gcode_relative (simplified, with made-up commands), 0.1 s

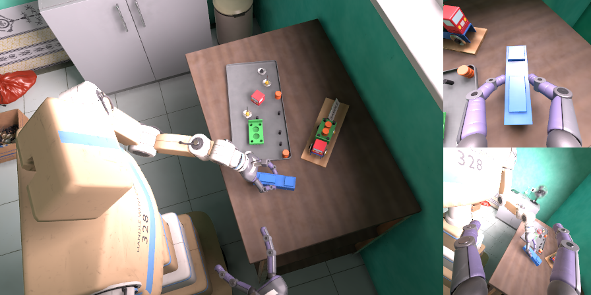R 310 -181 336, -24 96 -16, 87 28 41, 126, tips 0 -74 146, 0 74 147. L 496 66 48, 64 -31 -71, -45 -90 0, 35, tips 0 26 146, 0 -25 146. Base. Camera 274 -342 1257, 7 43 -90, 96 -28 -6

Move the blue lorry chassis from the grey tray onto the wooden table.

T2 G91 G1 X-0.2 Y0.1 Z-2.4 A0.0 B0.0 C0.0 S20.1
